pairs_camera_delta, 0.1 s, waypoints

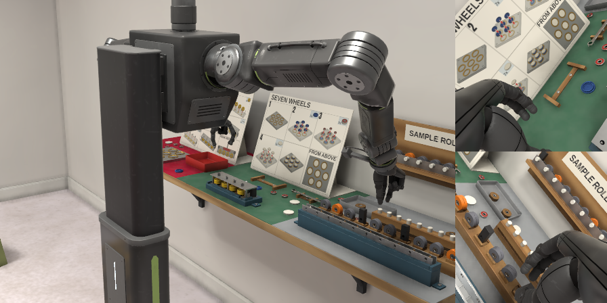R 393 119 1414, 0 96 26, 60 -21 77, 16, tips 12 25 104, 20 54 105, 5 54 106, -8 33 55, -18 33 50. L -18 -32 1961, 0 96 27, -94 9 -32, 46, tips 13 -10 105, 20 -68 105, 5 -68 105, -8 -33 55, -18 -32 50. Base. Camera 640, 1 -96 -27

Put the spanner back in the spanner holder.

R: position x=+1 y=+1 z=+0 grip=+1 thumb thumb_x=+0 thumb_y=+0 thumb_z=+0 index index_x=+0 index_y=+0 index_z=+0 middle middle_x=+0 middle_y=+0 middle_z=+0 ring ring_x=+0 ring_y=+0 ring_z=+0 little little_x=+0 little_y=+0 little_z=+0 | L: position x=-5 y=-2 z=+3 rotation rx=-0.1 ry=+0.1 rz=+0.2 grip=-1 thumb thumb_x=+0 thumb_y=+0 thumb_z=+0 middle middle_x=+0 middle_y=+0 middle_z=+0 ring ring_x=+0 ring_y=+0 ring_z=+0 little little_x=+0 little_y=+0 little_z=+0 | base forward=+0 left=-1 turn_left=+0.0
